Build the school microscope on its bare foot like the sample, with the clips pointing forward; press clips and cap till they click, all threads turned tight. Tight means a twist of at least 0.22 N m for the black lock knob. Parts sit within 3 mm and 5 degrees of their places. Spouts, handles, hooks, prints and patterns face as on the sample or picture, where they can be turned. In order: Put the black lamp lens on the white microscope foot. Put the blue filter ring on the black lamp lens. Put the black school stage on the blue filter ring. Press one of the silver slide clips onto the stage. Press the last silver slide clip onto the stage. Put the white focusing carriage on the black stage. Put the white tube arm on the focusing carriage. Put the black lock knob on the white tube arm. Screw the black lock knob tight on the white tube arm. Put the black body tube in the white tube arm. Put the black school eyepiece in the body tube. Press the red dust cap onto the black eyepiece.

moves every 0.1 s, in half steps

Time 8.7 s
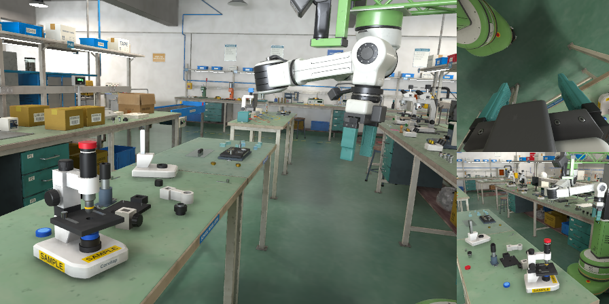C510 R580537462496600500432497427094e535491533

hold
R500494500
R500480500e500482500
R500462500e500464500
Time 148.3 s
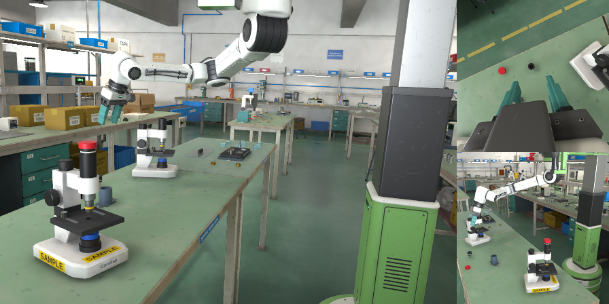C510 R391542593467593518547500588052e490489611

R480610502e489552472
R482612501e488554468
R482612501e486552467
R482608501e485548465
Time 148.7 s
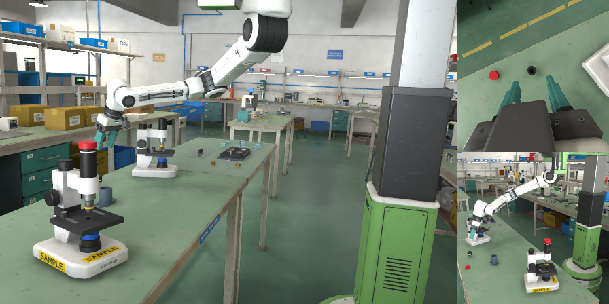C510 R386565593467593518547500588052e487499605

R484600501e485544465
R489580499e487534470
R494556500
R496528501
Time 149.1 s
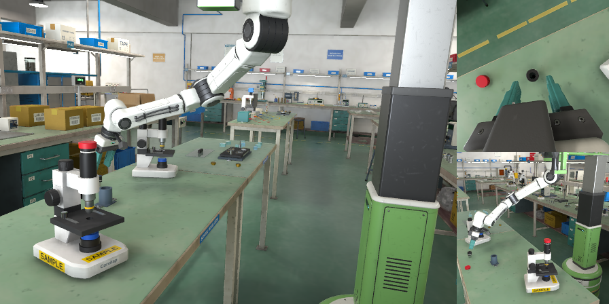C510 R384583593467593518547500588052e484507599

hold
hold
hold
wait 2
R501498502
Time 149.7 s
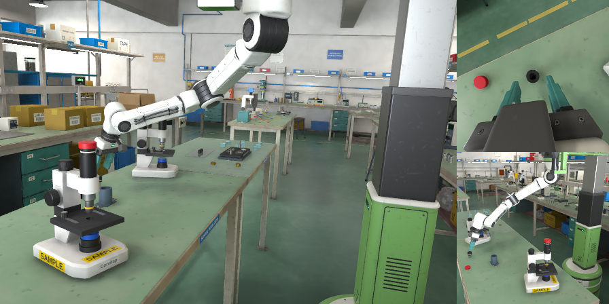C510 R383584593467593518547500588052e484507598

hold
hold
hold
R493512504
R485528506498500501500
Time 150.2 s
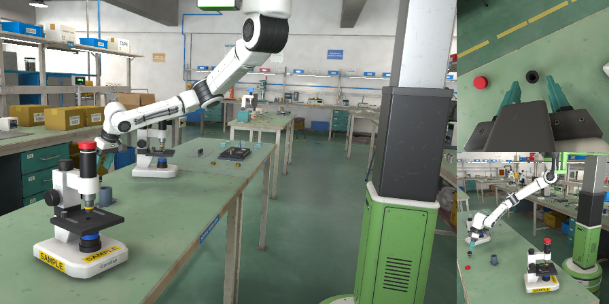C510 R383585594467593518547500588052e484507598

R483538507
R487540506500500500474
R489536505
R490526503
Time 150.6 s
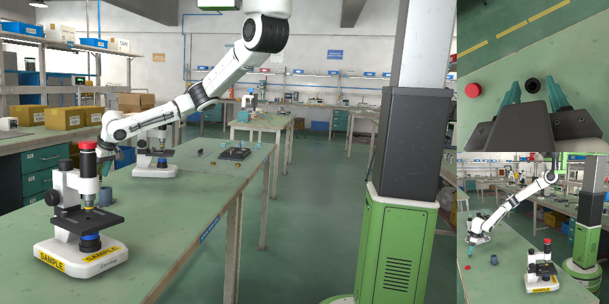C510 R380593595467593517547500588052e480510593

R497512503
R500504500
hold
hold
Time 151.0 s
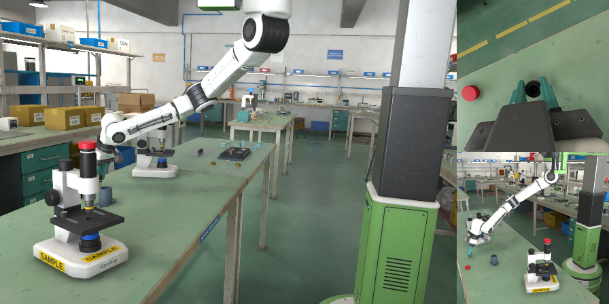C510 R379594596467593517547500588030e479511591

hold
R500500500500500500495
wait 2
R501476502e502484514
R504450505500502500500e510474526
R516424520500504500500e525468543
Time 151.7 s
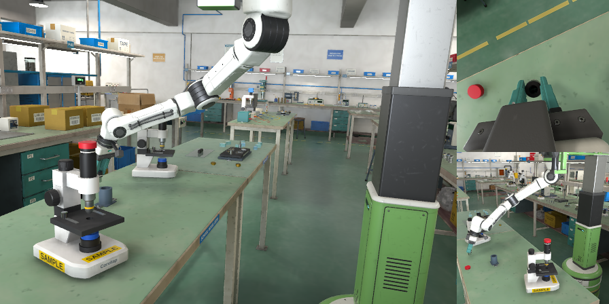C510 R380588596467593518548500588030e480508594

R531414533500506500500e540468551
R540412544500508500500e550466554
R546414549498508501500e551466552
R547418553500506500500e554464549
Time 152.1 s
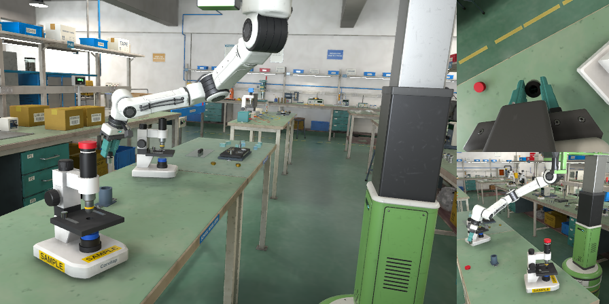C510 R389570606467593519552501585030e490502605

R550418554500506500500e553462545
R550420554499508498500e552460541
R550420556499508498500e551460537
R552422555500508500500e552460535
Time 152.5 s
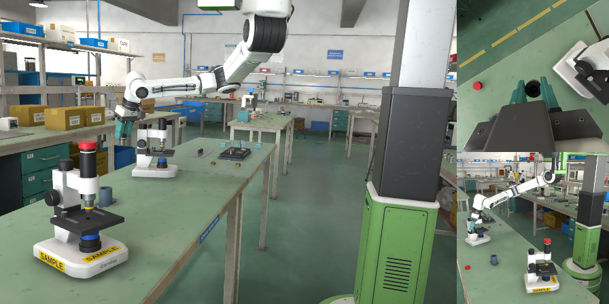C510 R399553617469593521557500582030e501494613

R552422555500508500500
R553424557500508500500
R551424558500508500500
R555428559499508498500e552456522
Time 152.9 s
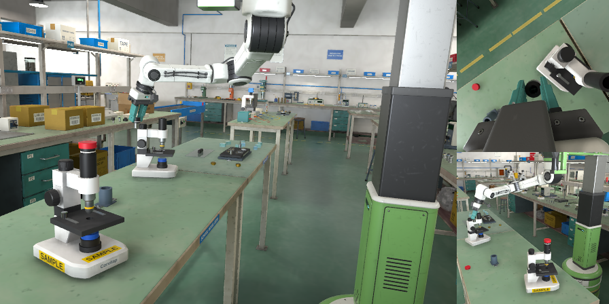C510 R410537629470593523561501579030e512486619

R556430561499506498500e554454519
R559436566500506500500e553460516
R562446567500508500500e553468511
R562468569500508500500e556480506
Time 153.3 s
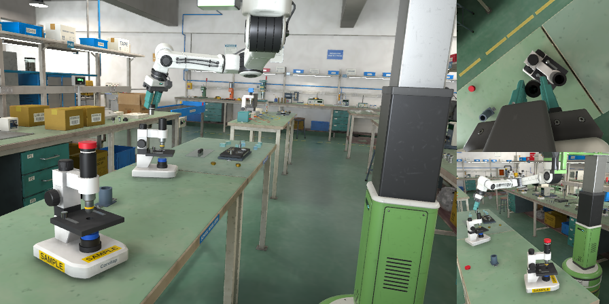C510 R423525642471593524565500576030e524478622

R559488566500506500500e549494502
R546510549500506500500e539506499
R530522531e524512497
R513518515500502500500e508510498
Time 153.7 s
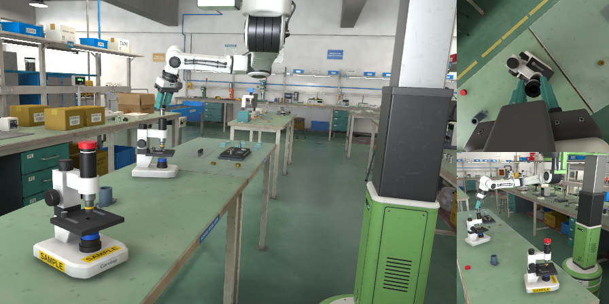C510 R431528652472593525568501574030e532478622

R504506505e502502499
hold
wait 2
R500502500
R500506500
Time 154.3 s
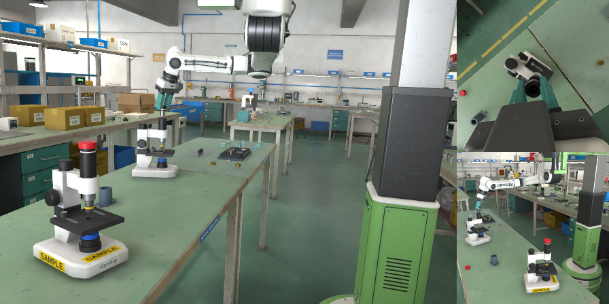C510 R431528652472593525568501573030e532478622

R501510502
R501510502
R500510500
R499512498
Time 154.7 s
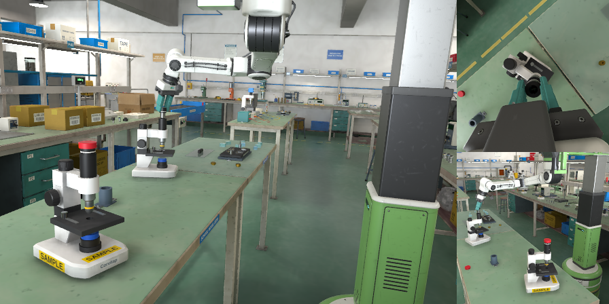C510 R431530652472593525568501573030e532480622

R499512498
R500510500
R500510500
R500510500
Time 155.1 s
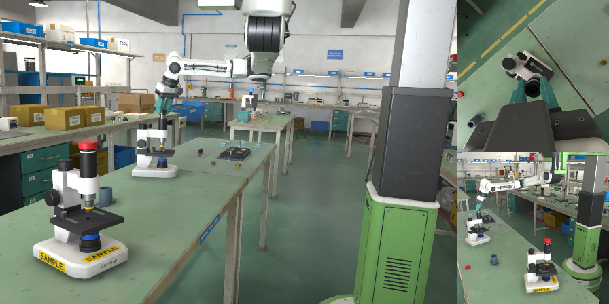C510 R431533652472593525568501573030e532481622

R500510500
R500510500
R500512500
R500512500
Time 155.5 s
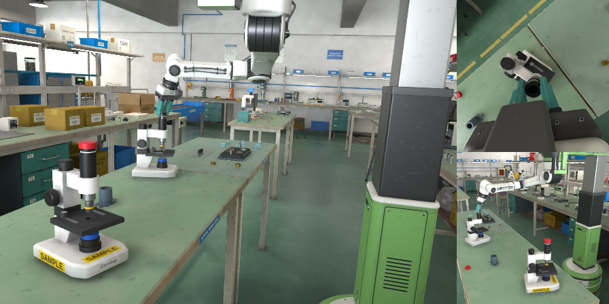C510 R431535652472593525568501573030e532483621

hold
R502502499
hold
hold
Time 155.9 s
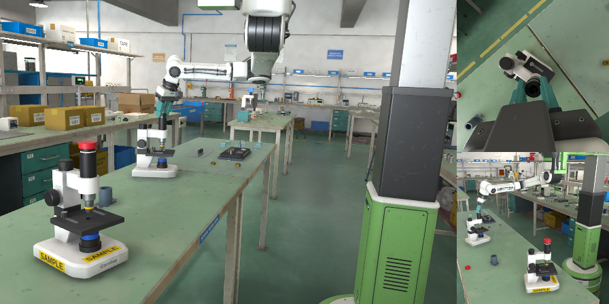C510 R431536652472593525568501573030e532483621

hold
R500502500500500500515
hold
hold
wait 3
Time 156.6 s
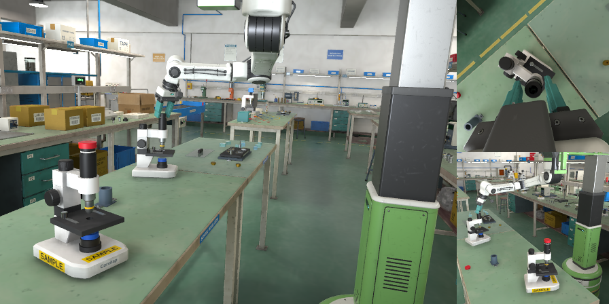C510 R431537652472593525568501573045e532484621

hold
hold
R507476494
R512456486500500500513e514472506
R508452479
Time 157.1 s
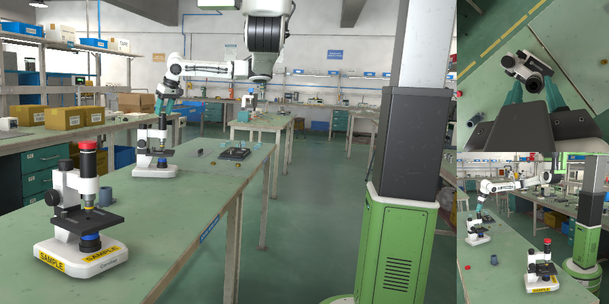C510 R433532651472593525568501573045e534481622

R493464471500498500500
R468482449500492500500
R448496430500490500500
R438512418499488498500e446504500
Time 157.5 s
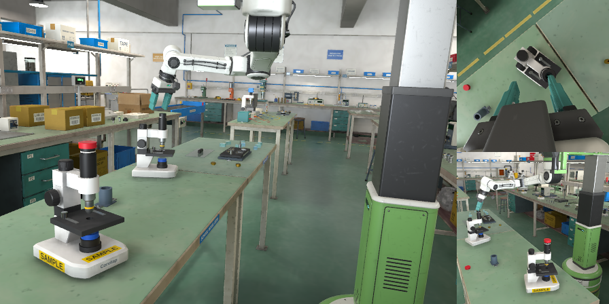C510 R427528641471593524565501576058e530480622

R435522415500488500500e441508497
R433530416500488500500e437518492
R434536418500488500500e431524487
R436540419500488500500e435526484
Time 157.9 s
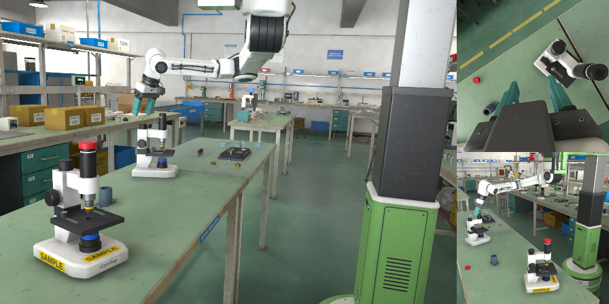C510 R413534624470593521558500582058e516483621

R437544421500488500500e434526480
R439548420500488500500e437528477
R439550422500488500500e436528473
R440552424501488502500e436530469
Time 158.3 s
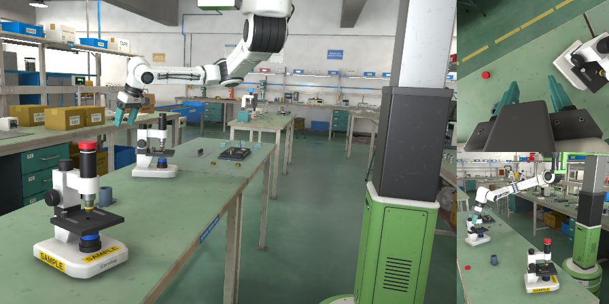C510 R400544607468593519551500586058e502488616

R440554426501488502500e438530466
R442558425498488501500e439530462
R443560427498488501500e437528458
R445560427500488500500e441528455
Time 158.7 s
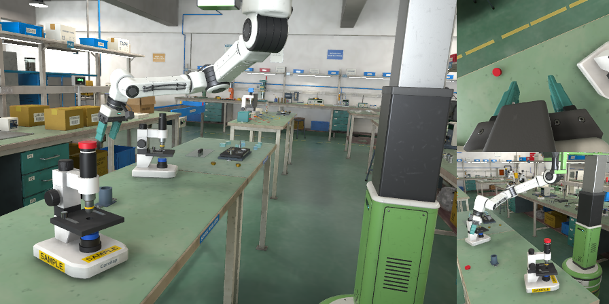C510 R387556592466593515543501590058e489494608

R445562429501488502500e442528453
R446566431501488502500
R446568433500488500500
R449570434500488500500
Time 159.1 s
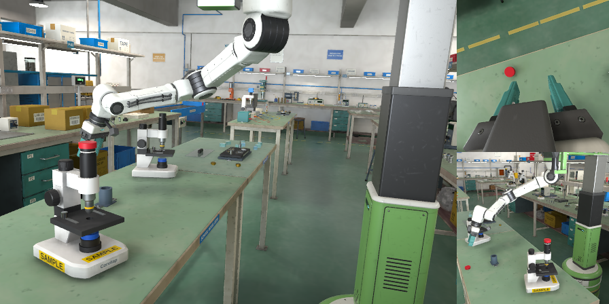C510 R376570577465593513535500594058e476500597

R452572437501488502500
R456576442501488502500e453524433
R462574449500490500500e455520434
R470560463500492500500e466516443
